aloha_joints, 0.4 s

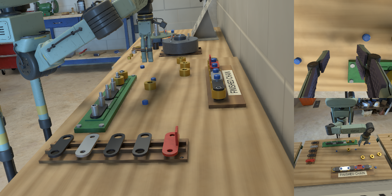R joints 22 113 -76 107 -64 96 83, 578 265 88, -1 0 -100, 11 -99 0, 56. Torso joints 581. Base. Camera 933 -1031 380, -26 90 -33, 96 25 -9
[0.380, 1.964, -1.334, 1.871, -1.115, 1.669, 1.448, 0.46, 0.581, 0.000, 0.000, 0.000]

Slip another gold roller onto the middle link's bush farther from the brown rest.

[0.087, 1.950, -1.480, 1.541, -1.191, 1.664, 1.378, 0.46, 0.581, 0.000, 0.000, 0.000]
